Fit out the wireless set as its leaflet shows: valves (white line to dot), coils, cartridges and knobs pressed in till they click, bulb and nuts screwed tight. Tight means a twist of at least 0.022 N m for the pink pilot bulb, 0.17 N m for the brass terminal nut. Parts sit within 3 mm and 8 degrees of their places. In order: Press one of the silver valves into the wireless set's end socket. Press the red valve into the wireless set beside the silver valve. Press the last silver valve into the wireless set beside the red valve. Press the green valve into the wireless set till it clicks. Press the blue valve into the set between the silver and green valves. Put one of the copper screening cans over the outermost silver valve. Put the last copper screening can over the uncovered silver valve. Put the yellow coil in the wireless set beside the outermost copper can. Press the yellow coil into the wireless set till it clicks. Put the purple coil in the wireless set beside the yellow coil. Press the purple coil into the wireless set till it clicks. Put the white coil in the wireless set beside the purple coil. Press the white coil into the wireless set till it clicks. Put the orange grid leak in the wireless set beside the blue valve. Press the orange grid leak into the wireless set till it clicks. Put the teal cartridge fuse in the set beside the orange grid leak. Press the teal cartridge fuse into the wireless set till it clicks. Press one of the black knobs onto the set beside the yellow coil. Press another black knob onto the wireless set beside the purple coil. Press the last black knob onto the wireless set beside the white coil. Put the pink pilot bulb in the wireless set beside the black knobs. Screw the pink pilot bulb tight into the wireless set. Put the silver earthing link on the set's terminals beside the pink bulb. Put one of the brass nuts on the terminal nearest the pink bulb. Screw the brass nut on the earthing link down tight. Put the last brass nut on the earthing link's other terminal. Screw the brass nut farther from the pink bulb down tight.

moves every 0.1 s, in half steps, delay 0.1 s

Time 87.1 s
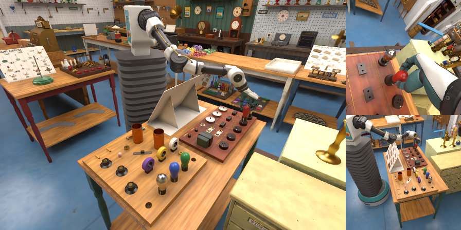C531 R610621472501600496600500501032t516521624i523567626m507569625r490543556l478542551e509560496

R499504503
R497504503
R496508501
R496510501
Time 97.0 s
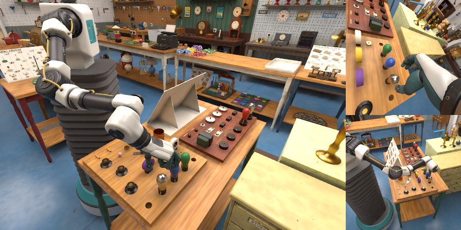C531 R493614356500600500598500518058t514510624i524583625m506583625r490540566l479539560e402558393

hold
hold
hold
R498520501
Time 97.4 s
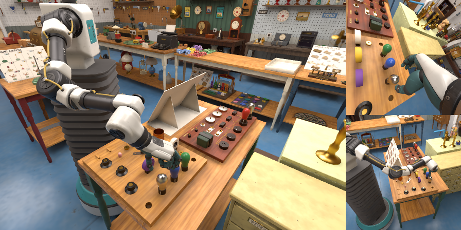C531 R493614356500600500598500518058t514510624i524583625m506583625r490540566l479539560e402558393

R498544501500502500500
R497556503
R496550501
R496540501
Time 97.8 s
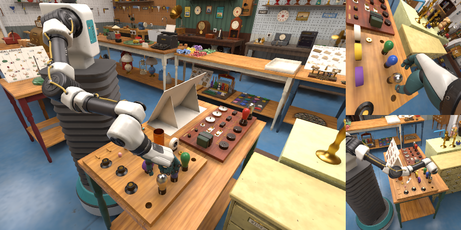C531 R492622355500600500599500517058t514510624i524583625m506583625r490540566l479539560e405561395

R497532503
R497516503
hold
hold
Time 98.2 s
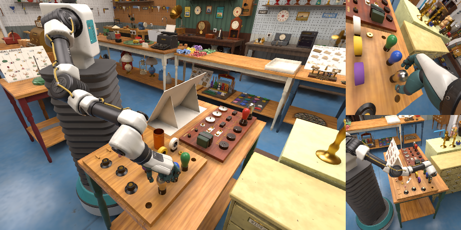C531 R492629355500600500599500517058t514510624i524583625m506583625r490540566l479539560e409562398

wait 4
R497494503
hold
hold
hold
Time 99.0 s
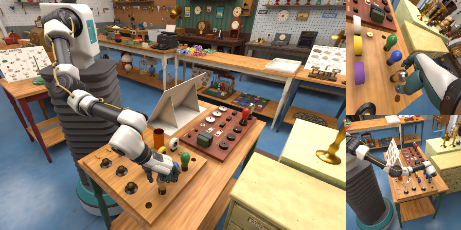C531 R492629355500600500599500517058t514510624i524583625m506583625r490540566l479539560e408562398

Rt501506500i500494500m500496500
hold
Rt500505500m500496500
Rt500504500i500495500m500496500
Rt500504500m500496500
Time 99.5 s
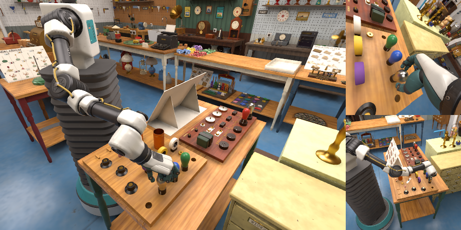C531 R492629355500600500599500517048t515516624i524577625m506579625r490540566l479539560e408562398

Rt500504500i500496500m500496500
Rt500503500i500496500m500496500
Rt500503500i500496500m500496500
Rt500503500i500496500m500496500
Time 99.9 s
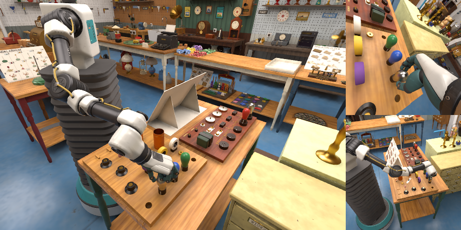C531 R492629355500600500599500517038t515520624i524572625m506574625r490540566l479539560e408562398

Rt500504500i500496500m500496500
Rt500499500i500501500m500496500
Rt500504500i500499500m500499500l500500499
Rt501511498i499496499m500497499r500500497l500500497
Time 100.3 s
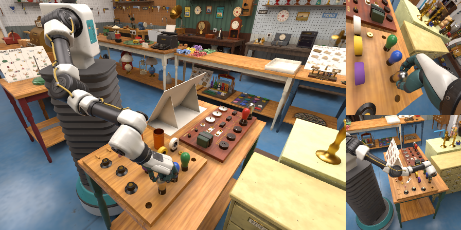C531 R492629355500600500599500517035t515520624i524570625m506570625r490540566l479539560e408562398

Rt501512498
Rt500510498r500500497l501500497
Rt500510498i500494499m500494498r500500497l501501498
R499478503r500500497l501501498
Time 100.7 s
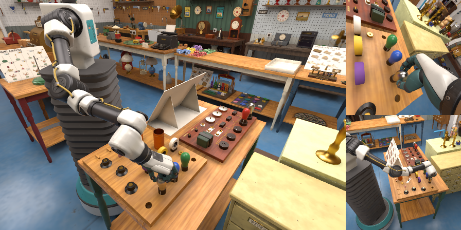C531 R492629355500600500599500517033t515523624i523570625m506571625r490540562l479539556e408562398

R498444501500502500500t501511498r500500497l500500498
R496428493500510500500i499494499r500500497l500500498
R493438479500524500500t501512498l500500498
R490464470500536500500t501513497m500493498r500501498l500501498
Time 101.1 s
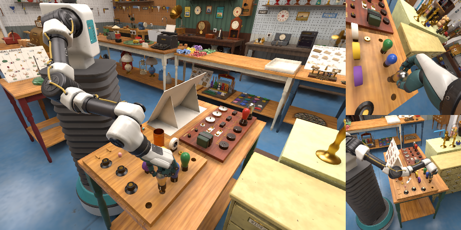C531 R492620354500600500599500513032t515523624i524569625m506571625r490540559l479540554e404560395

R492482465500542500500i499493498
R493492466500542500500r500501499l500501499
R493496466500540500500t501513497r499501499l500501499
R491496467498540501500
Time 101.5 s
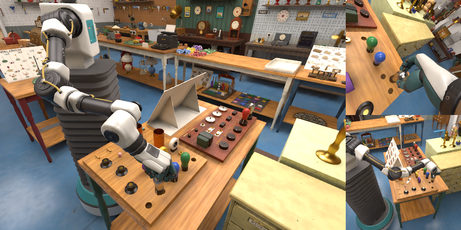C531 R491617346500600501599500485031t515524624i524568625m506571625r490541557l478541552e400559393

R493496466498540501500t501513497m500492498r500501499
R493496466500540500500t501514497r500501499
R493496466500540500500r500502499
R490496465498540501500
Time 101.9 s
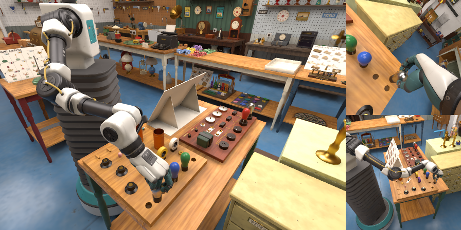C531 R489617339500600501591501458030t515524624i524568625m506570625r490542556l478542551e401560394

R491496467498542501500
R494496475498534501500
R496496489
hold
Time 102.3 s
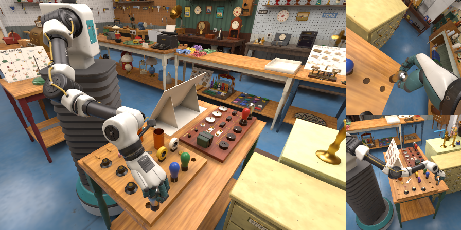C531 R488617332500600501577501437030t515524624i524568625m506570625r490543556l478542551e404562396

hold
B501501501
B506505510
B514514527
